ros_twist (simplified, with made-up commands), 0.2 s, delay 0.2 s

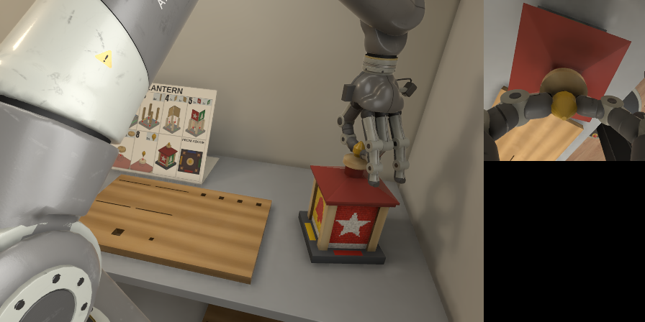R 700 -2 242, 0 -1 -100, -52 -85 1, 19, tips 0 -22 156, 30 95 177, 0 19 159, -30 95 176. Camera 61 -220 537, 67 58 -46, 67 -74 5

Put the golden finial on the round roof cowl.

twist: {linear: {x: 0.003, y: 0.000, z: 0.022}, angular: {x: 0.00, y: 0.00, z: 0.00}}
gripper: {position: 0.004}
thumb: {thumb_x: 0.000, thumb_y: -0.048, thumb_z: 0.022}
index: {index_x: 0.000, index_y: 0.000, index_z: 0.000}
middle: {middle_x: 0.000, middle_y: 0.078, middle_z: 0.042}
ring: {ring_x: 0.000, ring_y: 0.000, ring_z: 0.000}
